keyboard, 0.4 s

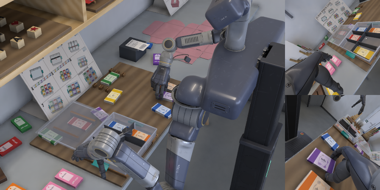R 98 1159 1486, 0 100 0, -41 0 -91, 52, tips 15 13 125, 23 79 125, 7 79 125, -10 40 66, -21 39 60. L -168 1015 899, 0 100 0, 64 0 -76, 96, tips 15 12 123, 21 -106 124, 4 -106 125, -13 -107 122, -28 -104 102. Base. Camera 1188, 0 62 79, 100 0 0

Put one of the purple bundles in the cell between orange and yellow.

R> f1 x19 thumb 0 7 -1 index 0 -3 0 middle 0 -4 -1 ring 0 0 -2 little 0 0 -2
